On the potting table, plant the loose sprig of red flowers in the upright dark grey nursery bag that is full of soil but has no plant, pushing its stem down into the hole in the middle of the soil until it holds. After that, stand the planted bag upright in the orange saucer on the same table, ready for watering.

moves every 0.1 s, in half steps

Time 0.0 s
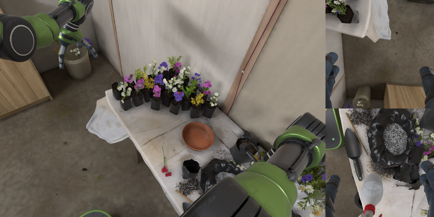C553 R569649289500600500580500560126t500425646i512574647m488574647e520562248 L415649421500600500420500440126t500575645i512426647m488426647e411575349

R498498496 L500498496
hold
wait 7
Rt500501500i500499500m500499500 L498496500
R498498500504506498500t500509500i500491500m500491500 L488488510506498500500
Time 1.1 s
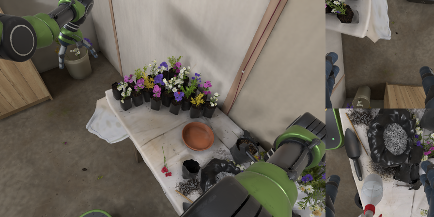C553 R569649289500600500580500560126t500425646i512573647m488573647e520562248 L415649421500600500420500440126t500575645i512426647m488426647e411575349

R496500506510512496500t500512500i500488500m500488500 L477478523510496498500
R492502512518522496500t500511499i500489499m500489499 L457466539518492496500
R490502516524528495500t500510499i500490499m500490499 L445456549522490495500
R486502516530536495500t500511500i500489500m500489500 L443454549522490497500
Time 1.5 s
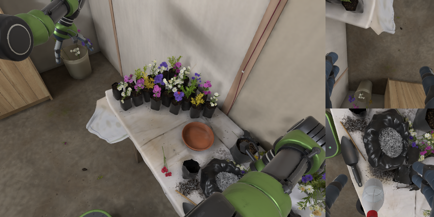C553 R568649292503600508586494551102t500440645i512559647m488559647e516568244 L410644428502600508422507437126t500575645i512426647m488426647e408575349

R484502518536542495500t500512500i500488500m500488500 L449458541520490498500
R482500516542544497500t500512500i500488499m500488499 L461468531516492498500
R480496514544544501500t500512495i500488494m500488494 L472476521512494500500
R478494513544544503500t500512490i500487489m500487489 L484484510
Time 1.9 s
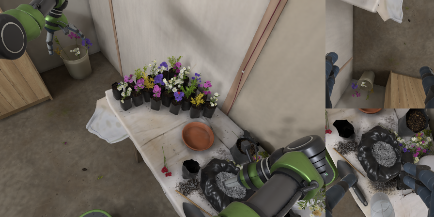C553 R565649296509595528595483525072t500455644i512543645m488543645e508578234 L402638434502598518426514435126t500575645i512426647m488426647e405575350

R476492513546544503500t500513485i500487486m500487486
R476490515546544505500t500511489i500489490m500489490
R474486517546542505500t500511494i500490495m500490495
R472484521544542507500t500510498i500491498m500491498
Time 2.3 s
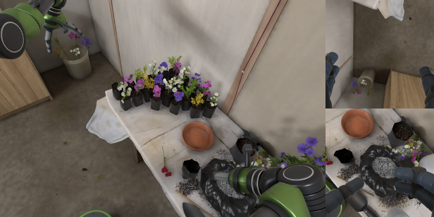C553 R562648299516587547598483498044t500468631i512529632m488529632e497586224 L401637435502598519426514434126t500575645i512426647m488426647e404575350

R470482521544542507500t500506499i500494499m500494499
R471480523544544509500t500506500i500495500m500495500
R471480523544546509500t500503498i500498499m500498499
R471478525542546511500t500509496i500494498m500494498
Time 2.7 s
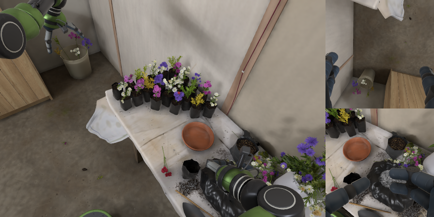C553 R558644304527574562595491469027t500477630i512522631m488522631e485591217 L401638435502598519426514434126t500575645i512426647m488426647e404575350

R469476525540546513500t500503499i500498499m500498499
R469474525538546515500t500506497i500495498m500495498
R467474523538546517500t500498502i500500501m500500501
R465474521536546519500
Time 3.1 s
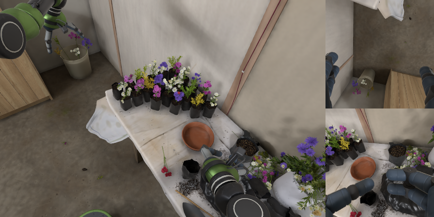C553 R552640309542560568580512441017t500483627i512517629m488517629e474594210 L401638435502598519426514434126t500575645i512426647m488426647e404575350

R464474519535546521500
R464474519533548523500i500501501m500501501
R462474517533548525500
R462472517531548527500
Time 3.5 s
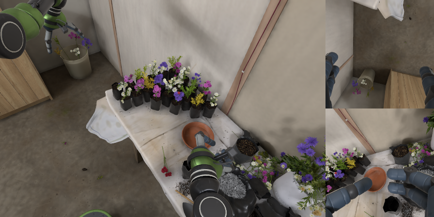C553 R547635313552554566561532427021t500481629i512518630m488518630e466595204 L401638435502598519426514434126t500575645i512426647m488426647e404575350

R462470515529546527500
R464468515527546529500
R464466513527546529500
R464462515525548531500
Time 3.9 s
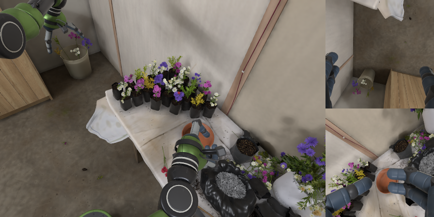C553 R540630316561553559527555421021t500480629i512519631m488519631e462594200 L401638435502598519426514434126t500575645i512426647m488426647e405575350

R464460515523548531500
R466456517521548534500
R466456517519548536500
R466454517515548536500
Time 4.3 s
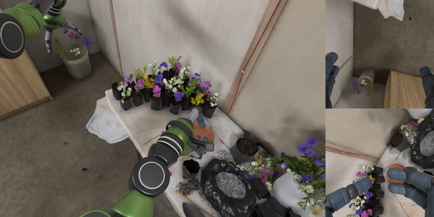C553 R534623319565559547493567426021t500480629i512519631m488519631e463595200 L401638435502598519426514434126t500575645i512426647m488426647e405575350

R464456517511548538500
R462458517507548540500
R462458517505546542500
R462458517501544542500
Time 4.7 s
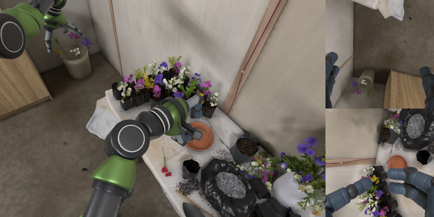C553 R528616323561572533457565437021t500480629i512519631m488519631e466594209 L401638435502598519426514434126t500575645i512426647m488426647e405575350

R462458517497542544500
R462458517493542546500
R462458515491540548500
R464458515491538550500
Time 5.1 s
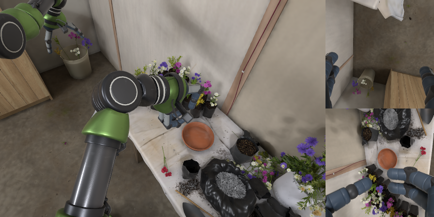C553 R521610326546587518428548451021t500480629i512519631m488519631e468592224 L401638435502598519426514434126t500575645i512426647m488426647e404575350

R466458513491536550500
R468458511491536550500
R470460511489536550500
R476464509491532544500
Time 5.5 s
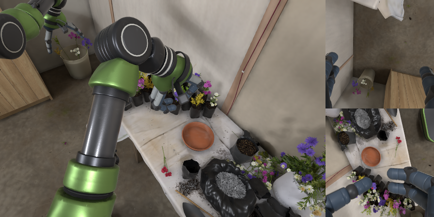C553 R515603328521598506408521467021t500480629i512519631m488519631e472587241 L401638435502598519426514434126t500575645i512426647m488426647e404575350

R482470506493528536500
R486478502495522528500
R488486500496516520500
R494490498
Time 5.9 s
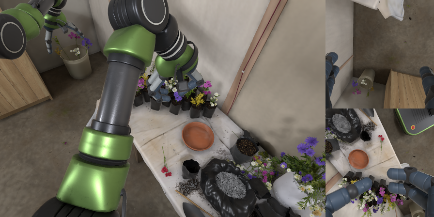C553 R512599329502600501402502481021t500480629i512519631m488519631e475582250 L401638435502598519426514434126t500575645i512426647m488426647e404575350

hold
R500498496500502502500
hold
hold
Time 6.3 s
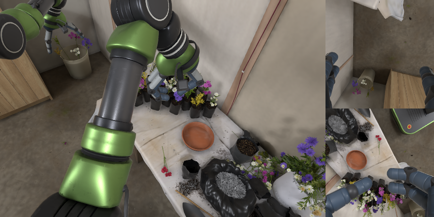C553 R511599329500600500402500482021t500480629i512519631m488519631e476581250 L401638435502598519426514434126t500575645i512426647m488426647e404575350

hold
hold
L500496496
R500498494 L500496494
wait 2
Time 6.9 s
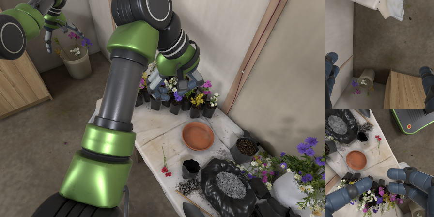C553 R511599329500600500402500482021t500480629i512519631m488519631e476581250 L401637435502598519426514434126t500575645i512426647m488426647e404575349

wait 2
R498500496
R498504496e500504504 L498502496e500504502
R498512496e500512504 L498510496e500512502
R500522496e500522504 L500520496e500522502
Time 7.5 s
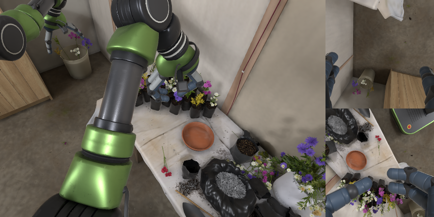C553 R511600329500600500402500482021t500480629i512519631m488519631e476582250 L401638435502598519426514434126t500575645i512426647m488426647e404576349

R500530498e500530504 L500528498e500530504
R500538498e500538504 L500536498e500538504
R500544498e500544504 L500544498e500544504
R500552496e500550502 L500552498e500548504
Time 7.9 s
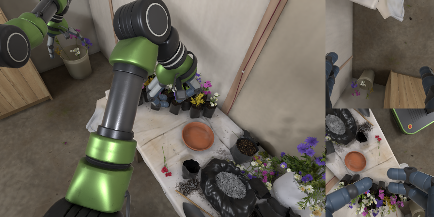C553 R511606329500600500402500482021t500480629i512519631m488519631e476589250 L401645435502598519426514434126t500575645i512426647m488426647e404582349

R500560496e500554500 L500560496e500550504
R500564496e500554498 L500564496e500550504
R500558496e500552500 L500558496e500550502
R500552496e500550502 L500550496e500550502
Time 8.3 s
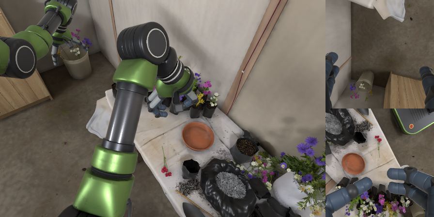C553 R511616329500600500402500483021t500480629i512519631m488519631e476598250 L401654435502598519426514434126t500575645i512426647m488426647e404591349

R500548496e500550504 L500546498e500550502
R500552496e500552502 L500550496e500550504
R500550498e500550504 L500550498e500550504
R498552498e500550504 L500550498e500550504
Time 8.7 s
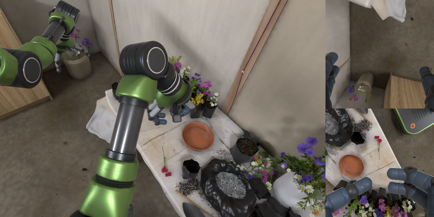C553 R511626329500600500402500482021t500480629i512519631m488519631e476608250 L401665435502598519426514434126t500575645i512426647m488426647e404601349

R498552498e500550504 L500550498e500550502
R498550496e500550502 L498550496e500550502
R500548496e500550502 L498548496e500550502
R500550496e500550502 L498550496e500550502
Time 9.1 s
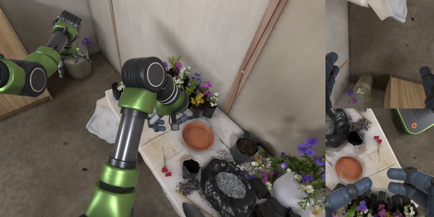C553 R511634329500600500402500482021t500480629i512519631m488519631e476617250 L401673435502598519426514434126t500575645i512426647m488426647e404610349

R500550496e500550504 L500548498e500550502
R500550498e500550504 L500548498e500550502
R500552498e500550504 L500550498e500550504
R500552498e500550504 L500550498e500550502
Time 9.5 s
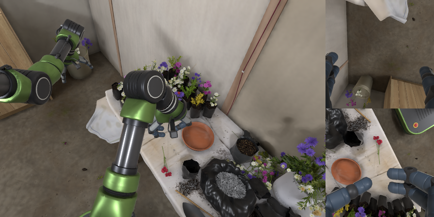C553 R511644329500600500402500482021t500480629i512519631m488519631e476626250 L401683435502598519426514434126t500575645i512426647m488426647e404619349

R500550496e500550502 L500550498e500550502
R500550496e500550502 L500550498e500550502
R500550496e500550502 L500548496e500550502
R500550498e500550504 L500548496e500550502
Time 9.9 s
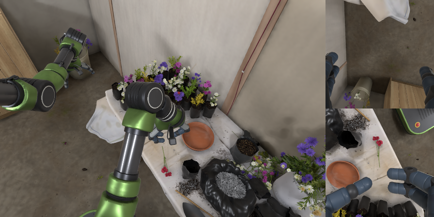C553 R511653329500600500402500482021t500480629i512519631m488519631e476635250 L401692435502598519426514434126t500575645i512426647m488426647e404628349

R500550498e500550504 L500548498e500550502
R500552498e500552502 L500552498e500550504
R500550496e500552502 L500550498e500550502
R500550496e500550502 L500550498e500550502
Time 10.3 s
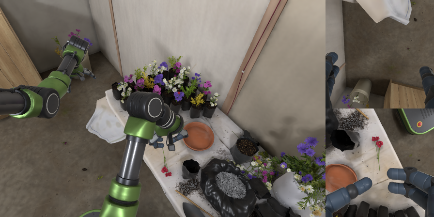C553 R511661329500600500402500482021t500480629i512519631m488519631e476644250 L401700435502598519426514434126t500575645i512426647m488426647e404637349

R498550498e500550502 L500548498e500550502
R498550498e500550504 L500548496e500550502
R498552498e500550502 L500550498e500550502
R500550498e500550502 L500548498e500550502
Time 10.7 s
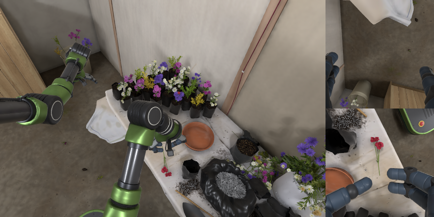C553 R511671329500600500402500482021t500480629i512519631m488519631e476653250 L401710435502598519426514434126t500575645i512426647m488426647e404646349

R500552498e500550502 L500552498e500550502
R500550498e500550502 L500548498e500550502
R500550496e500550502 L500548498e500550502
R500548496e500550502 L498548498e500550502
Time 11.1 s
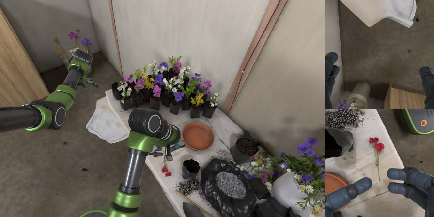C553 R511680329500600500402500482021t500480629i512519631m488519631e476662250 L401719435502598519426514434126t500575645i512426647m488426647e405655349

R500548496e500550502 L498548498e500550502
R500546498e500550504 L498546498e500552502
R500540498e502550508 L500540498e500552500
R500532498e502540506 L500530496e500544500
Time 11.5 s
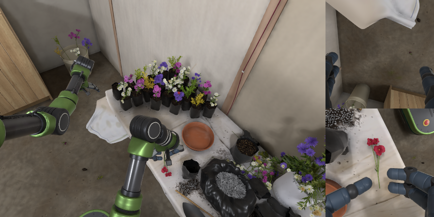C553 R511689329500600500402500482021t500480629i512519631m488519631e476671250 L401727435502598519426514434126t500575645i512426647m488426647e404664349

R500524498e500528504 L500522496e500530500
R500516498e500516502 L500512498e500516502
L500506498
hold
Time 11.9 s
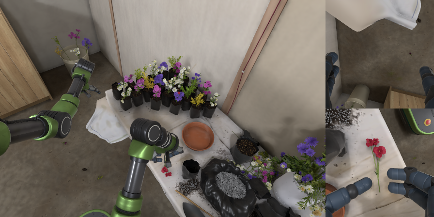C553 R511692329500600500402500482021t500480629i512519631m488519631e476675250 L401731435502598519426514434126t500575645i512426647m488426647e404669349

hold
R502512502
R504528508
R506548510498498500500
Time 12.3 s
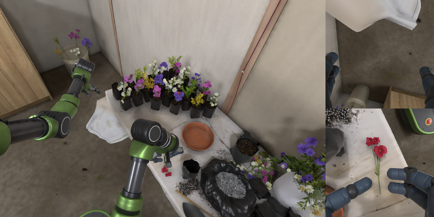C553 R512695330500600500402500482021t500480629i512519631m488519631e476675250 L401731435502598519426514434126t500575645i512426647m488426647e404669349

R506558508
R504558504500498498500
R502550502
R500536500
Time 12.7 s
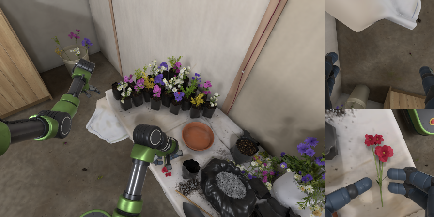C553 R513705331500600499402500481021t500480629i512519631m488519631e476676249 L401731435502598519426514434126t500575645i512426647m488426647e404669349

R498526498
hold
hold
R500500498
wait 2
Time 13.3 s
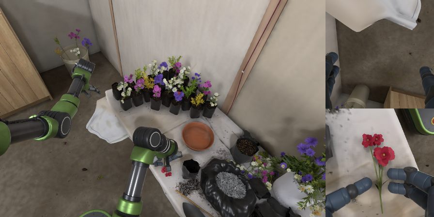C553 R512707331501600500402501481021t500480629i512519631m488519631e475677247 L401731435502598519426514434126t500575645i512426647m488426647e404669349

R500500498
R500504500500500502500
R500506500
R502508498
R500508498
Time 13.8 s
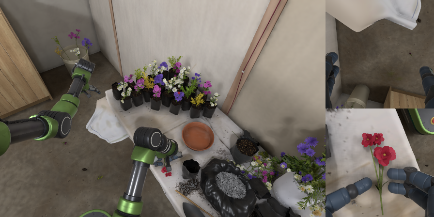C553 R513708331500600500402500481021t500480629i512519631m488519631e475677248 L401731435502598519426514434126t500575645i512426647m488426647e404669349

R500510498
R500508498
R500498498t500499501
hold
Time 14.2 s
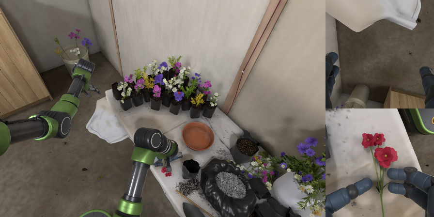C553 R513709331500600500402500482021t500481628i512519631m488519631e475677247 L401731435502598519426514434126t500575645i512426647m488426647e404669349

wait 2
Rt500499501
hold
Rt500503501i500497500m500497500
Rt500505500i500495500m500495500
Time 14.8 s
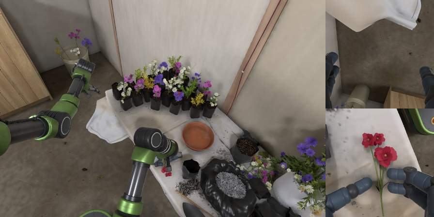C553 R513709331500600500402500481021t500481630i512518631m488518631e476677247 L401731435502598519426514434126t500575645i512426647m488426647e404669349

Rt500505500i500495500m500495500
R498500498t500505500i500495500m500495500
Rt500505500i500495500m500495500
Rt500505500i500495500m500495500
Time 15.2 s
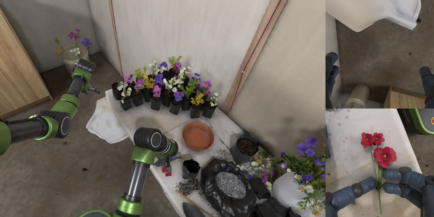C553 R513709331500600500402500481006t500488630i512511631m488511631e475677247 L401731435502598519426514434126t500575645i512426647m488426647e404669349

Rt500505500i500495500m500495500
R500500498t500505500i500495500m500495500
Rt500501500i500499500m500499500
Rt500502498i500498498m500499498
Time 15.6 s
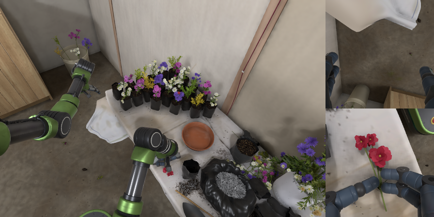C553 R513709331500600500402500481002t500490630i512510632m488509631e475677248 L401731435502598519426514434126t500575645i512426647m488426647e404669349

Rt500503497i500496497m500498498
hold
Rm500497499
Rt500503499
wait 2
R500490498
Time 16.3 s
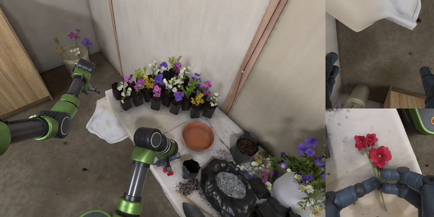C553 R513709331500600500402500481001t500491629i512510631m488509631e475677248 L401731435502598519426514434126t500575645i512426647m488426647e404669349

R500480498
R500464498496496496500
R502448498490494490500
R506426500482488482500
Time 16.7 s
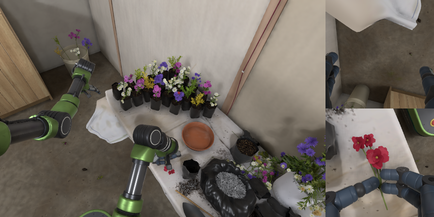C553 R513704331502600498402501480001t500491629i512509631m488508631e475676249 L401731435502598519426514434126t500575645i512426647m488426647e404669349

R514410502473484477500
R526400503469480473500
R536402505467478473500
R550406505467478473500
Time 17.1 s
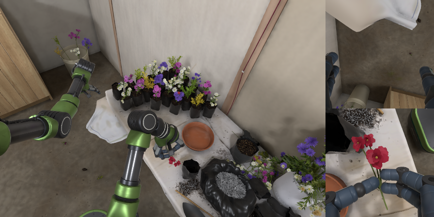C553 R517688332517597482406511468001t500491629i512509631m488508631e475670258 L401731435502598519426514434126t500575645i512426647m488426647e404669349

R560414507467478473500
R572424506467478471500
R580434508467480471500
R588446508467480471500
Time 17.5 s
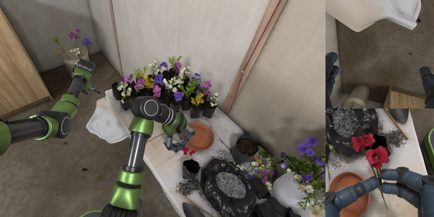C553 R529674333536587467413518453001t500491629i512509630m488508631e478664266 L401731435502598519426514434126t500575645i512426647m488426647e404669349

R592454508469478471500
R594462508469478471500
R598468508469478471500
R600474508469478471500
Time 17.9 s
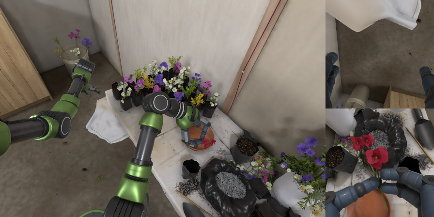C553 R546667335554572457424521439001t500491629i512509630m488508631e482660269 L401731435502598519426514434126t500575645i512426647m488426647e404669349

R602480508469478471500
R602486508469478471500
R602490508467478471500
R604496507467478471500
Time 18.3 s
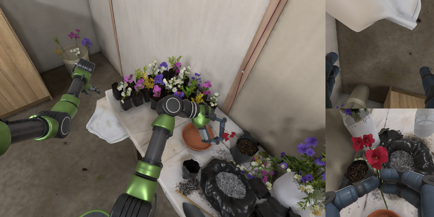C553 R562664336569555453434521428001t500491629i512509630m488508631e487658270 L401731435502598519426514434126t500575645i512426647m488426647e404669349

R604500507467476471500
R604506505469476473500
R602510506469478473500
R594514504473480475500
